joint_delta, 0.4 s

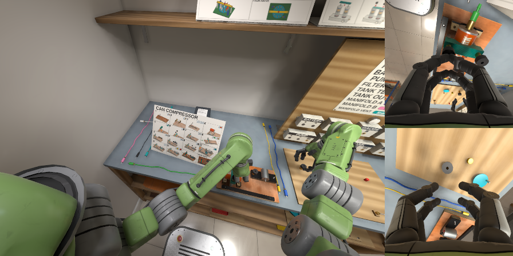R joints 30 36 39 22 139 121 -98, 575 -488 96, -2 1 -100, -90 -44 1, 38, tips 18 -27 146, 18 27 146, -18 27 146, -18 -26 146. L joints -42 -11 69 61 58 -135 -72, 406 -141 142, 7 -25 -97, 97 23 1, 0, tips 18 4 145, 18 -5 146, -18 -5 146, -18 5 146. Torso joints 768. Base. Camera 108 16 754, 65 15 -74, 23 -97 0

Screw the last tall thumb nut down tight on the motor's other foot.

R504508479507517469497499t500500500i500500500m500499500r500500500 L503499483505494517486500t500483492i500527486m500524486r500476486 B500500500
